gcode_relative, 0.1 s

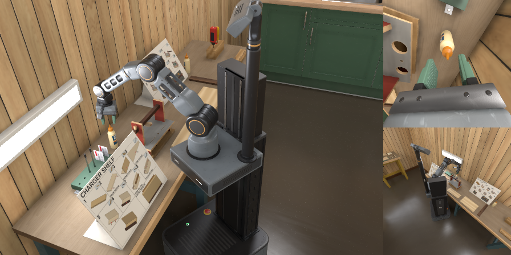R 308 -466 178, 3 0 -100, 85 -52 3, 44. Base. Camera 844 1057 1305, -45 -65 -61, -80 59 -5

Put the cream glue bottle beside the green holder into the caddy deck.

G4 P0
